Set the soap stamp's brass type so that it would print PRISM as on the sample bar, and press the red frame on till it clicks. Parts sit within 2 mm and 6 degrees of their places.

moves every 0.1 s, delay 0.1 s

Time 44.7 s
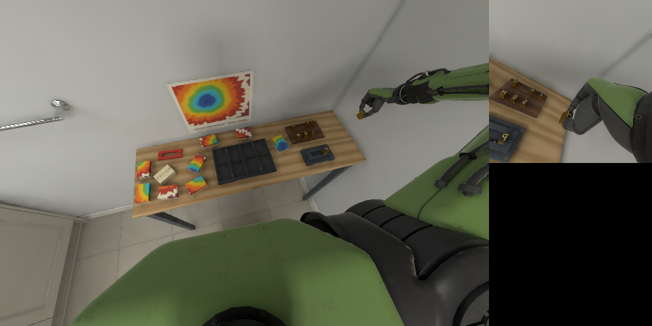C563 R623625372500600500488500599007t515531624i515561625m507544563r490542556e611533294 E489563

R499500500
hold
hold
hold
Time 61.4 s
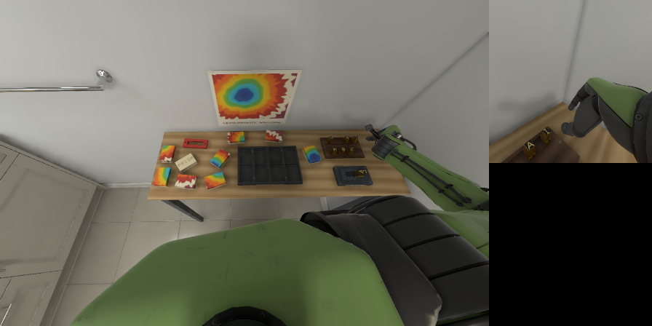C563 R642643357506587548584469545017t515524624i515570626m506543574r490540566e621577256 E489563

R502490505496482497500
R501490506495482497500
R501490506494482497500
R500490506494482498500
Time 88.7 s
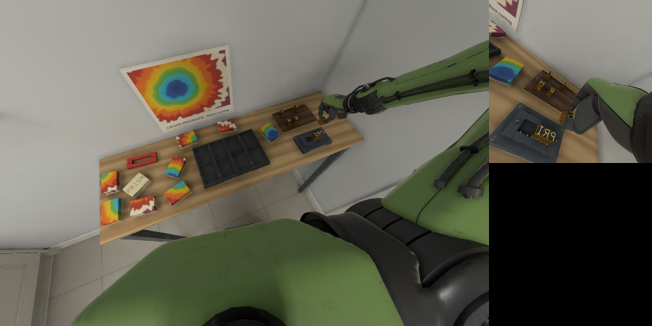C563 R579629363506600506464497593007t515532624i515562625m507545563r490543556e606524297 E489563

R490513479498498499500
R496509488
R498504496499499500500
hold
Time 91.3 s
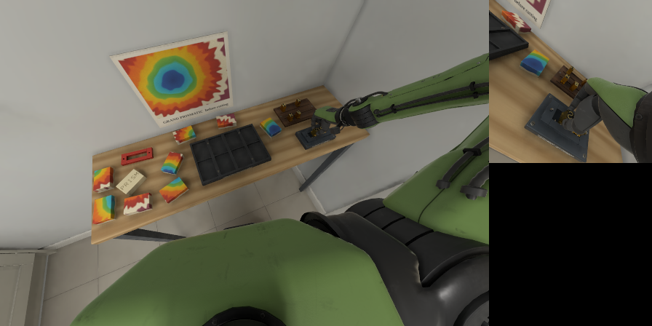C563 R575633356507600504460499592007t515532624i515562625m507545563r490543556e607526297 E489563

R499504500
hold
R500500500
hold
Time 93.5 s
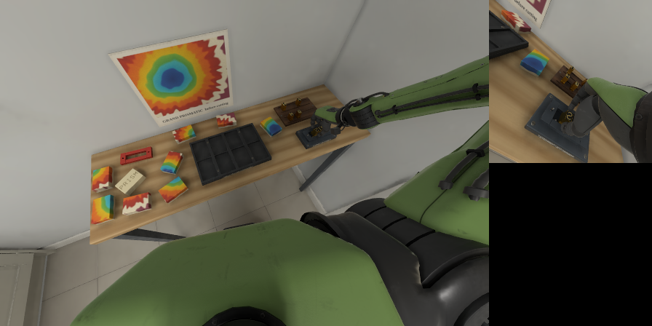C563 R575632355506600506460496592017t515525624i516569626m506544574r490540566e608526295 E489563

R501483508506502503500
R503482517504504502500
R507480525504507502500
R515487523503510502500
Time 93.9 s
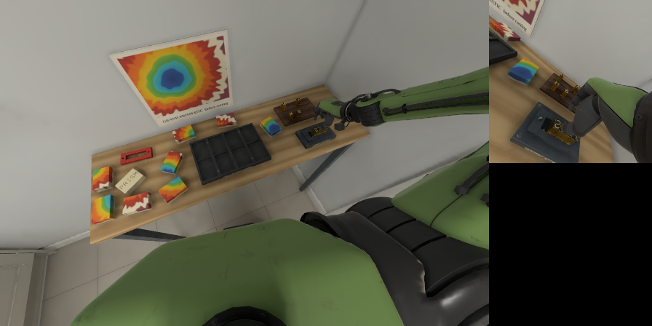C563 R576624362502599515466486593017t515525624i516569626m506544574r490540566e612526290 E489563

R524502514500512501500
R526514504498510500500
R520517498497507500500
R512513496498505500500
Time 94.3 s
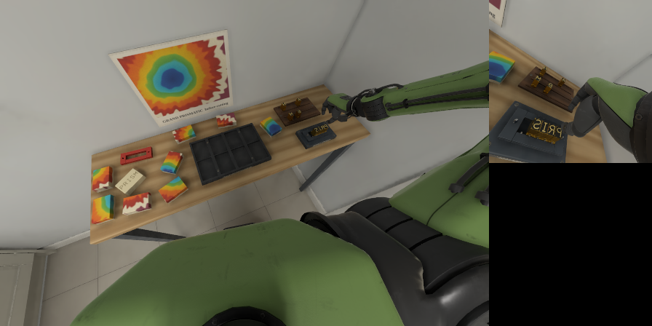C563 R586627366503599513479488597017t515525624i516569626m506544574r490540566e611528292 E489563

R504506497
hold
hold
Rt499498501
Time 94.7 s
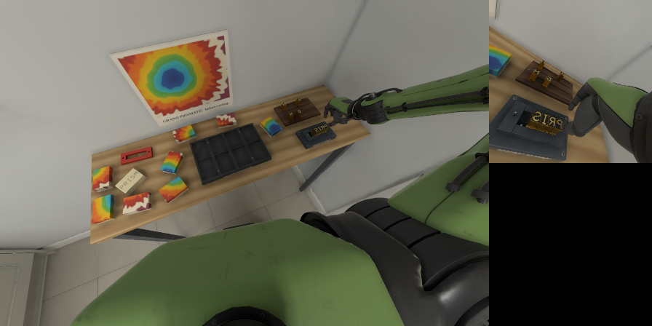C563 R587629365503599513482488598016t515526624i516569626m506544574r490540566e611528292 E489563

B500500505
Rt500497501 B500500519
Rt501498500 B500500537
R498502501 B500500552
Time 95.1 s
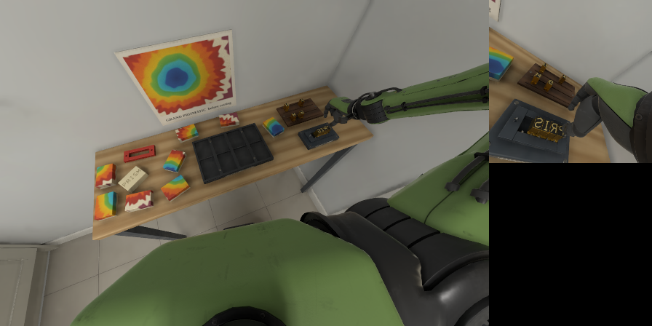C563 R587629366503599512482488598019t513523625i516569626m506544574r490540566e610528293 E489563

Rt502501500 B500500557
B500500552
Rt500501500 B500500539
B500500521
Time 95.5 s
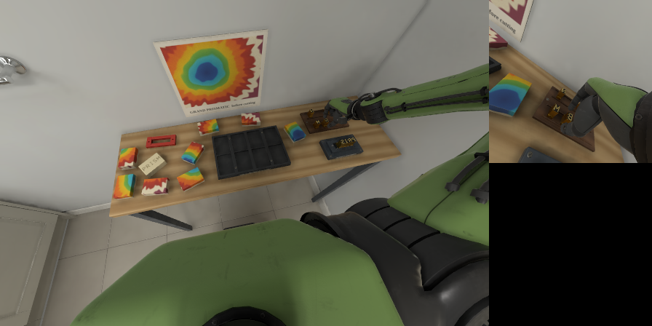C563 R587629365503599512482489598018t515523625i516569626m506544574r490540566e611528292 E489563

hold
R502501499
R501500499
hold
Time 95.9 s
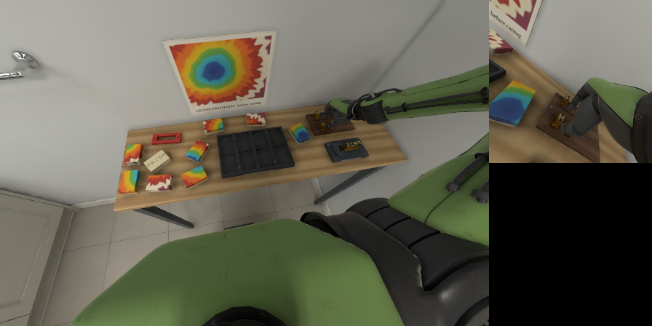C563 R587629365503599512482488598018t515524625i516569626m506544574r490540566e611528292 E489563

hold
R496503502497500499500
R493507503495500499500
R494511502494500498500
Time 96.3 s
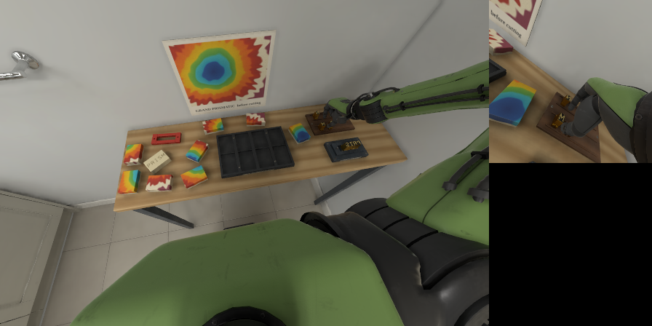C563 R586630365504600509481492598018t515524625i516569626m506544574r490540566e607527296 E489563

R497513502494500497500
R499512501495500497500
R499510500496500498500
hold
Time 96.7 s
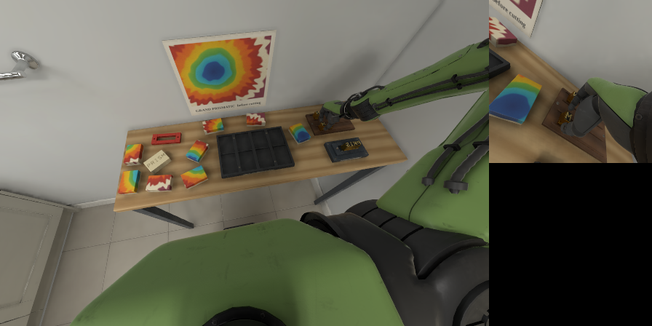C563 R585635365508600501481500598018t515524625i516569626m506544574r490540566e601526303 E489563

R500502500500500499500
R500500500
hold
Rt500505500i499495500
Rt500506500i500495500
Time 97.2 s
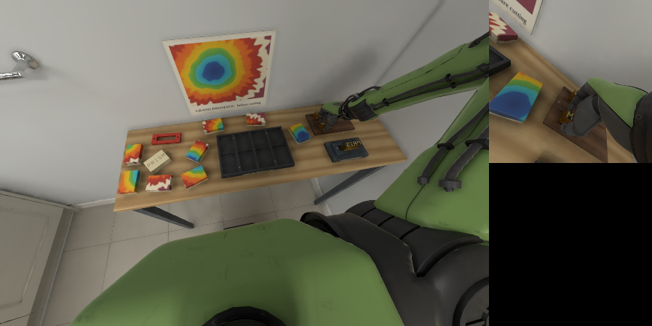C563 R585636365509600501481501598018t515524625i516569626m506544574r490540566e600526304 E489563

Rt500506500i500494500
Rt500505500i501494500
Rt500505500i500494500
Rt500501499i500498499
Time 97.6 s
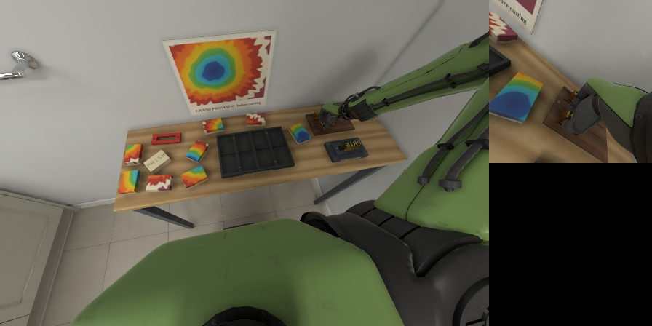C563 R585636365509600501481501598008t515530625i516563626m506544574r490540566e600526304 E489563

Rt501505498i501494498m500500499
Rt501510497i502490497m500500497r500500497
Rt501513496i502488496
Rm500500497r500500497
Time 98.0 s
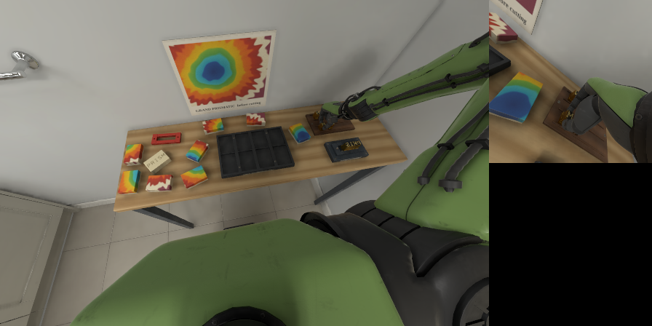C563 R585636365509600501481501598007t515531624i516561626m506544572r490540564e600526304 E489563

Rm500500497r500500497
Rt501512497m500500497
Rm500500497r500500497
hold
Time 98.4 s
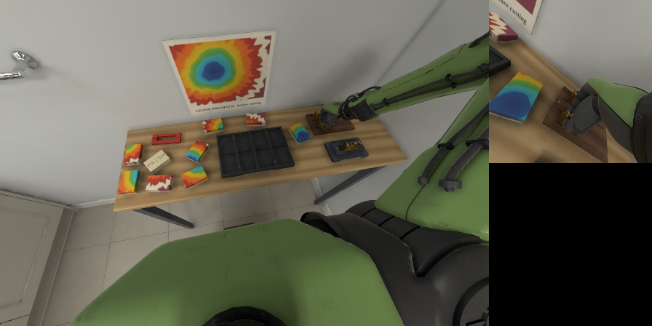C563 R585636365509600501481501598007t515531624i516561625m506544568r490540560e600526304 E489563

R500495500m500500497r500501497e500495500
R500487500e500487500
R499478500e501480499
R499473499m500500497r500501498e503477497
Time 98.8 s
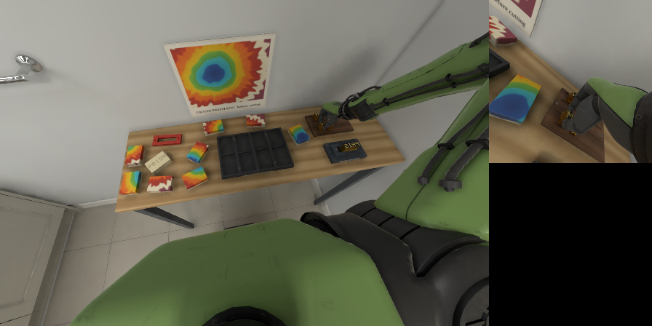C563 R585635365509600501481500598007t515531624i516561625m506544566r490541557e600526304 E489563

R500471499e504476496
R500474499e503477497
R500479499e499478502
R500486500e495483505
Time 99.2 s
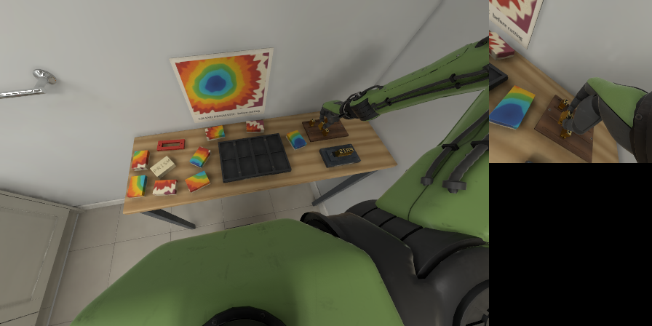C563 R585635365508600502481500598007t515531624i516561625m507544563r490542556e601526303 E489563

hold
hold
hold
hold
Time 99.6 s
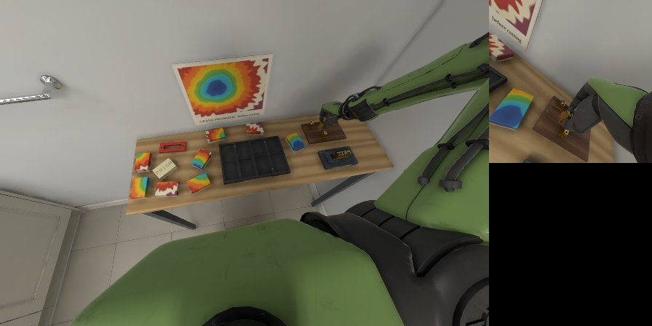C563 R585636365509600501481501598007t515531624i516561625m507544563r490542556e600526304 E489563

hold
B500500497
B500500484
B500500467
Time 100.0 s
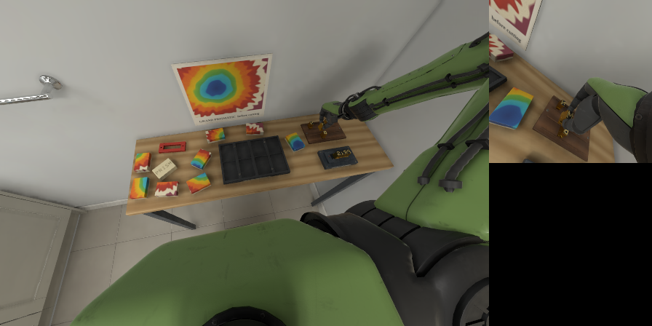C563 R585635365509600501481501598007t515531624i516561625m507544563r490542556e600526304 E489563

R502500498 B500500455
B500500455
B500500467
hold
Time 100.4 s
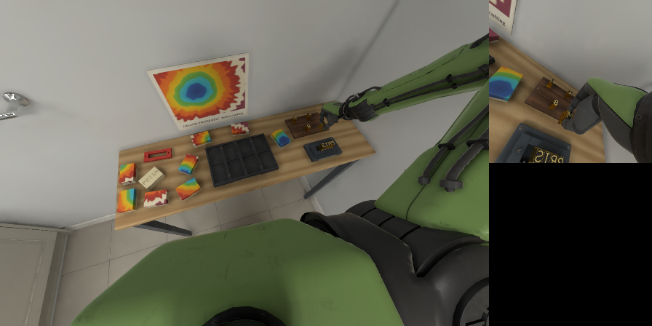C563 R585636365508600501481500598007t515531624i516561625m507544563r490542556e600526304 E489563

R496500502
R497500502
hold
hold
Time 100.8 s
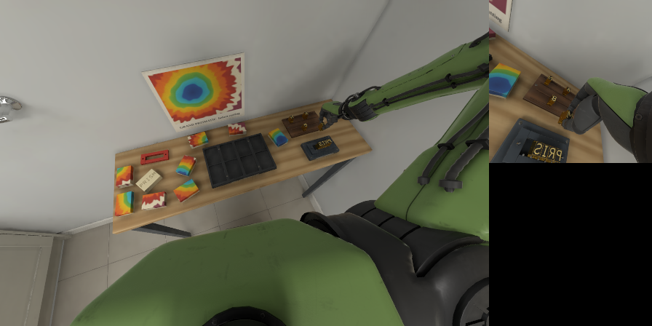C563 R585636365509600501481501598007t515531624i516561625m507544563r490542556e601526304 E489563

hold
hold
hold
R492499483502495500500
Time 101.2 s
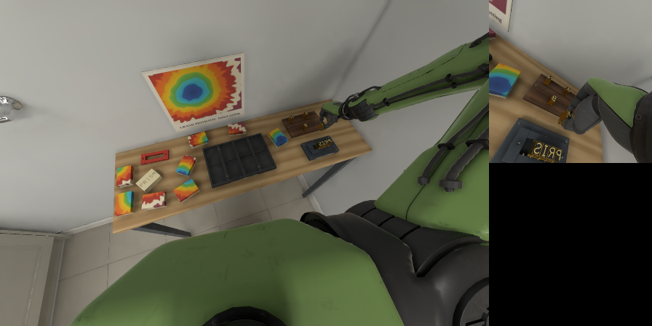C563 R585636365509600501481500598007t515531624i516561625m507544563r490542556e600526304 E489563

R485500465503490501500
R488509457502489501500
R496516462499492500500
R499513478
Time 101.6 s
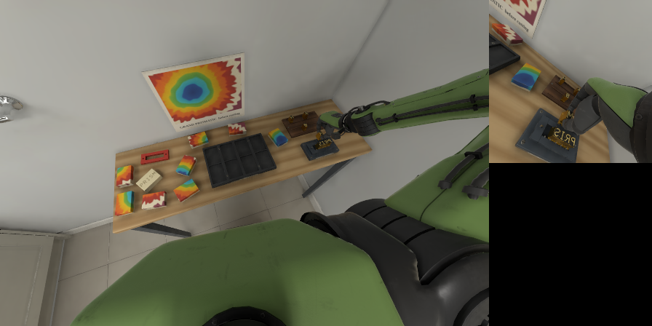C563 R581639351508600505468498595007t515531624i516561625m507544563r490542556e612532292 E489563

R498506493499499500500
hold
hold
R500499501
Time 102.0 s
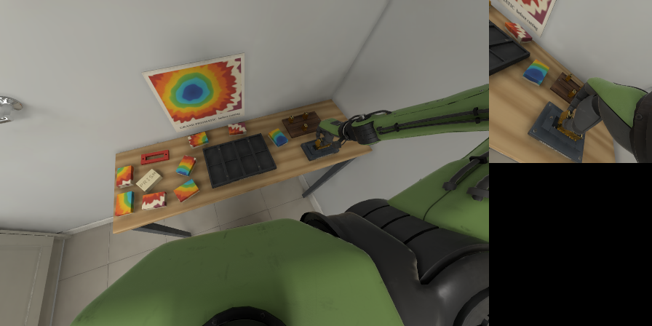C563 R581641348508600504467499595007t515531624i516561625m507544563r490542556e614534290 E489563

R500499502500499500500
hold
R500500502
hold
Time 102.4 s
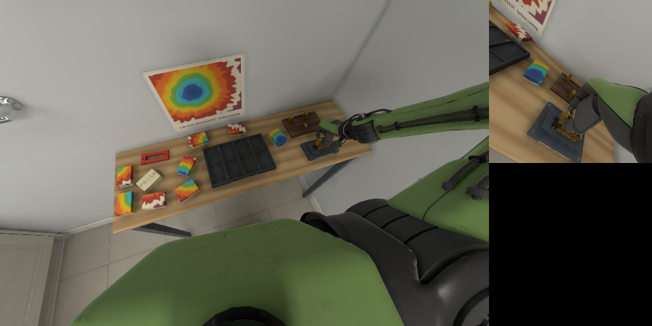C563 R581640349508600504467499594007t515531624i516561625m507544563r490542556e613533290 E489563

hold
R499499500
hold
hold
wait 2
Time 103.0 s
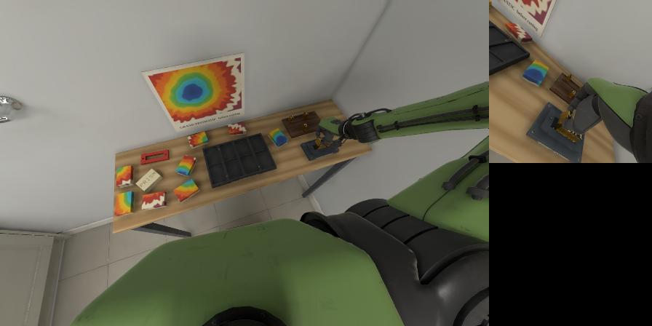C563 R581640349508600504467499594007t515531624i516561625m507544563r490542556e613533290 E489563

R500500500
R500505500e500506499
R500513500t502512497m500501499r499501500e500514499
R500519500e500519500
R500519501e500519500
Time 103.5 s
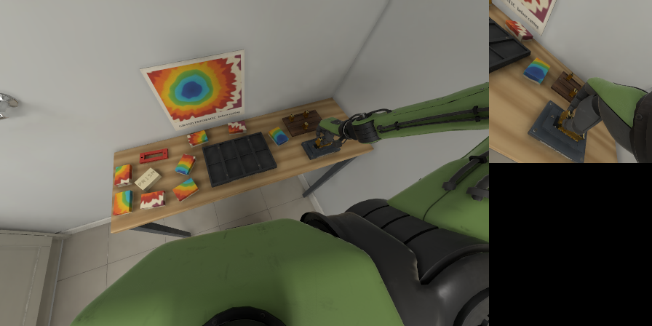C563 R581640349508600504467499594007t516531624i516561625m507545562r490543556e613533290 E489563

R499514501e500515500
R499506500e500507501
Re500501500
Ri501491497
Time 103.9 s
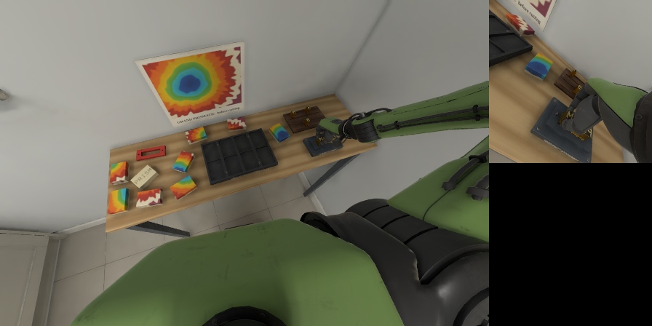C563 R581640349508600504467499594008t516530625i516560625m507545562r489543556e613533291 E489563

hold
hold
R499500500
R499502500
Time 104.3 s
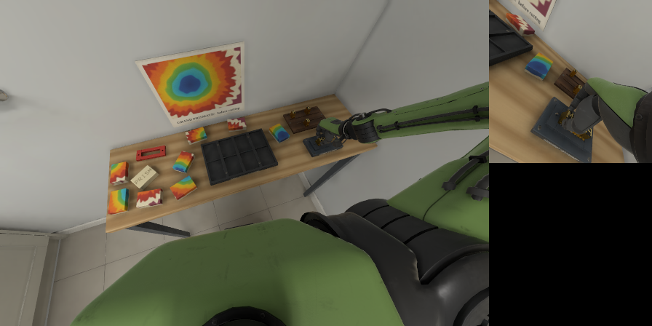C563 R581640349508600504467499594007t516531625i515561625m507545562r489543556e613533290 E489563

R500505500e500505500
R500504500e500505499
Re500502500
hold
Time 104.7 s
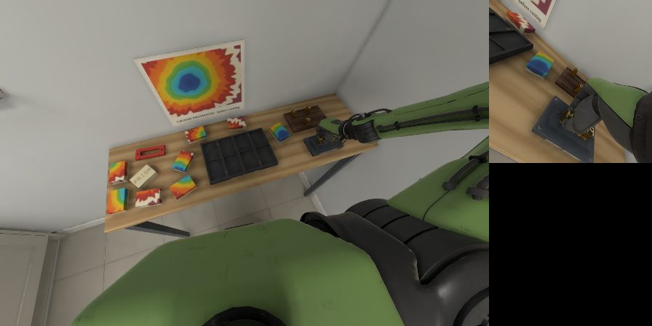C563 R581640349508600504467499594007t516531625i515561625m507545562r489543556e613533290 E489563

hold
hold
E497499
E480491
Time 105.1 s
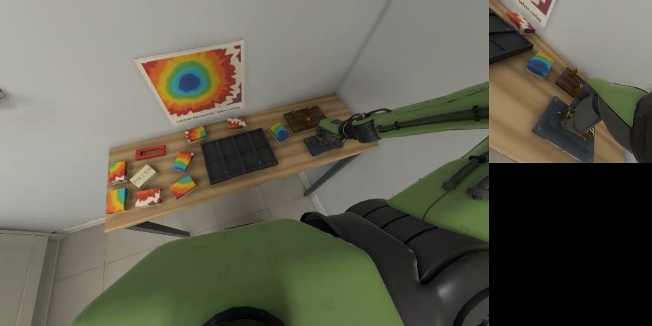C563 R581640349508600504466499594007t516531625i515561625m507545562r489543556e613533291 E489563

E451477
E416461
E387448
E372441
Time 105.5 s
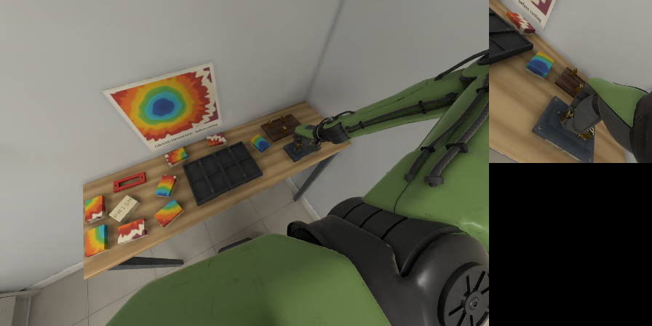C555 R544643364506600506441499581007t516531625i515561625m507545562r489543556e592536318 E472555

E372441
E389449
E420463
Rt500513496i502489497
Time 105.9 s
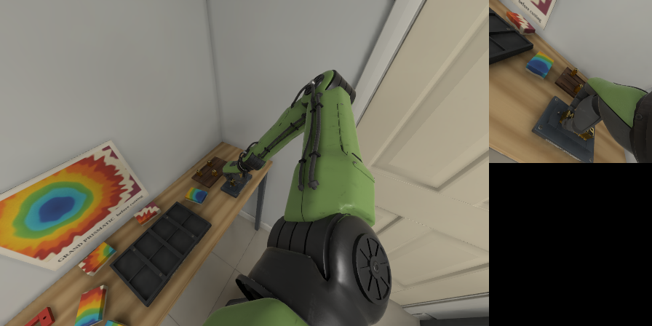C542 R475648366503600508410499543007t516531625i515561625m507545562r489543556e539541347 E444542

hold
hold
hold
hold
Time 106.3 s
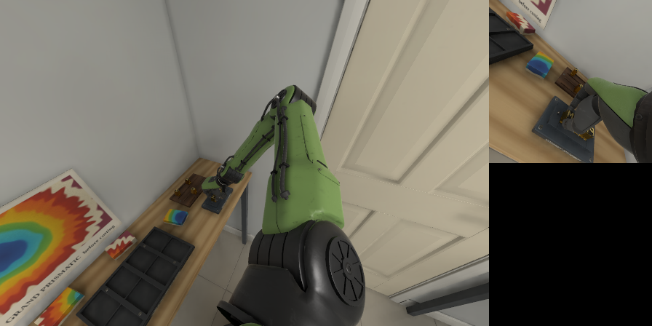C540 R466648363502600508407499537007t515532624i516562625m507545562r489543556e531541349 E440540

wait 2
Rt501506498i501493498
Rt500501500i500499500
Rt500499500i500501500
R500500500t500498500i500503500
Rt500497500i500504500
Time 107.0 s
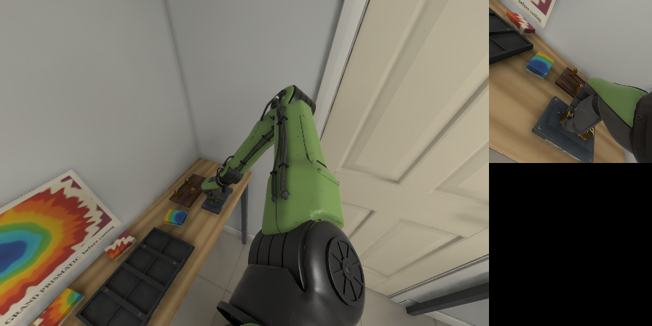C540 R466648363502600508407499537009t515530625i516563626m507545562r489543556e531541349 E440540

Rt500494500i500506500m500500502r500499502
Rm500499506r500499505
Rt500497500i499503500
Rm500500506r501499505
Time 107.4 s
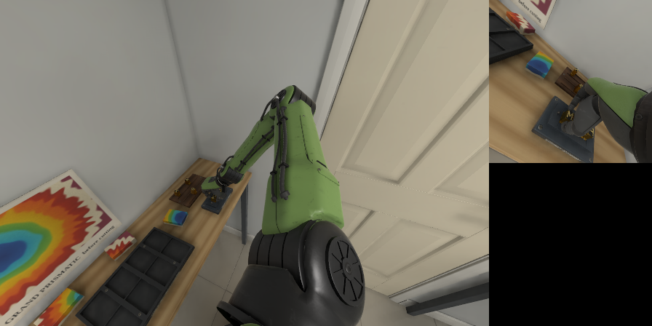C540 R466648363502600508407499537017t515525625i516568626m507545565r489542558e531541349 E440540

Rm500500506r501499505
Rm500499505
Rm500499504r500499503
hold
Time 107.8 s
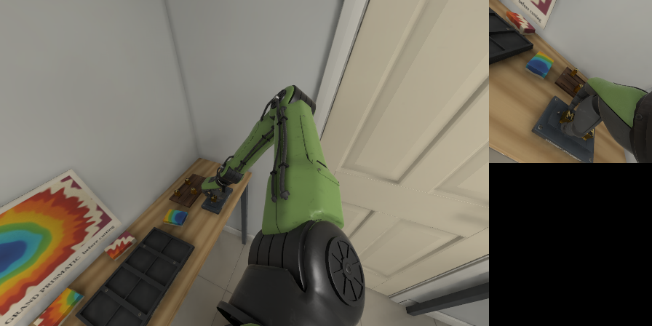C540 R466648363502600508407499537018t515524625i515570626m507543573r490541565e531541349 E440540

hold
R500498500501500501500
R500494499505500503500
R501490499509500505500
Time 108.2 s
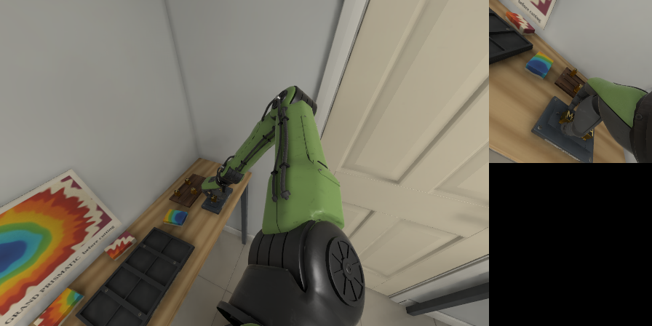C540 R466647363500599511407496536018t515524625i515570626m507543574r490540566e534542349 E440540

R501488498510500506500
R500490498508500505500
R500495498
hold
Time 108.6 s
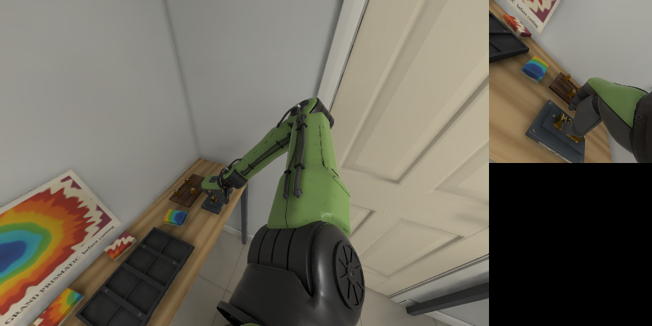C540 R465643363494597522408486536018t515524625i515570626m507543574r490540566e544549347 E440540

hold
hold
hold
hold
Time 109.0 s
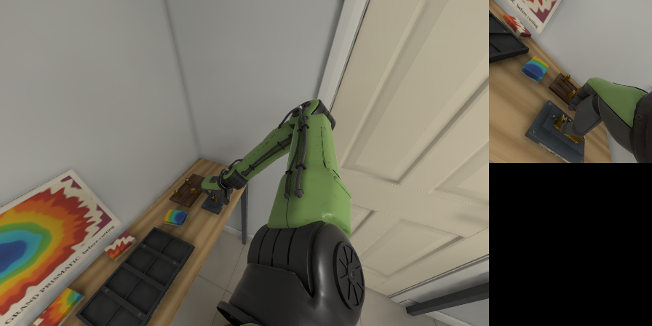C540 R465644363494597522408486536018t515524625i515570626m507543574r490540566e544549347 E440540

B497500506
B491500516
B484500530
B477499542
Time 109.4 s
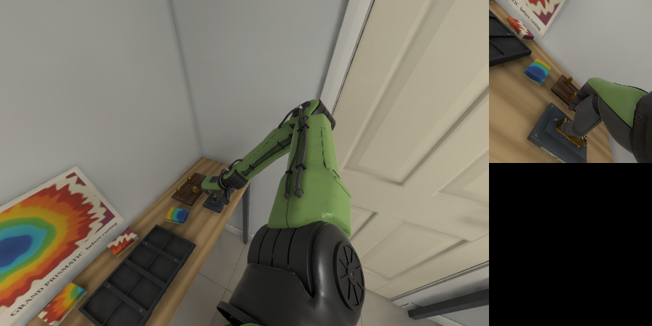C540 R466644363494597522408486536018t515524625i515570626m507543574r490540566e546549347 E440540

R500498499 B471499553
R499499499 B466498561
B462498568
B459497574
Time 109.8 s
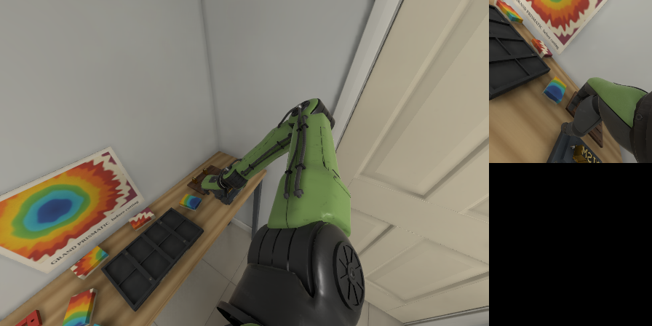C540 R465643363494597522408486536018t515524625i515570626m507543574r490540566e546548347 E440540

B457497577
R500499499 B457497578
B457497576
B459497573
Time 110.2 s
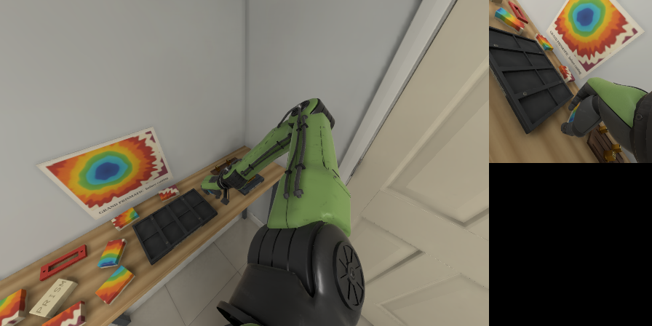C540 R465643363494597522408486536018t515524625i515570626m507543574r490540566e544548347 E440540

B462497567
B467498559
R500501501 B471498550
B478499539
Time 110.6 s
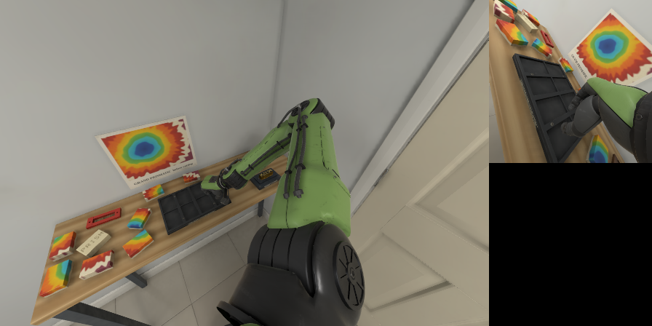C540 R465643363494597522408486536018t515524625i515570626m507543574r490540566e544548347 E440540

B484499528
R500501501 B491499515
B497499508
B500499510
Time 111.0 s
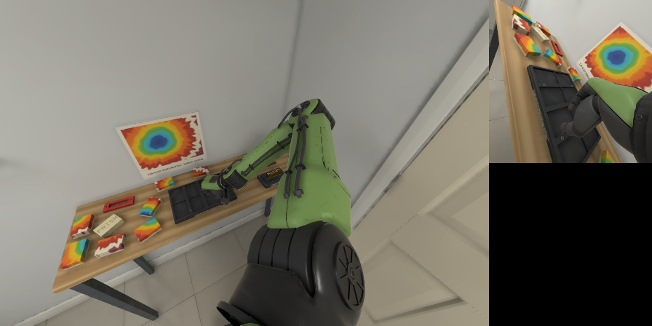C540 R465643363494597522408486536018t515524625i515570626m507543574r490540566e544549347 E440540

B501499522
B500499535
B500499547
R499499499 B500499556
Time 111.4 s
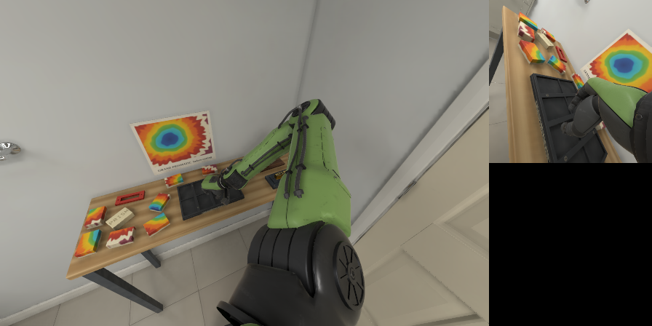C540 R465644363494597522408486536018t515524625i515570626m507543574r490540566e544549347 E440540

B500499564
B500499570
B501499575
R499499499 B501499578
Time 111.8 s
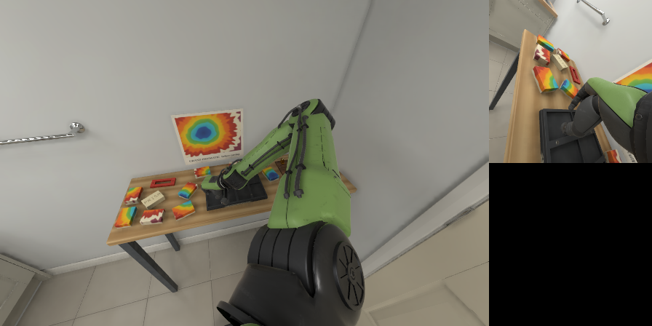C540 R465643363494597522408486536018t515524625i515570626m507543574r490540566e544548347 E440540

B500499579
B500499577
B500499574
B501499568
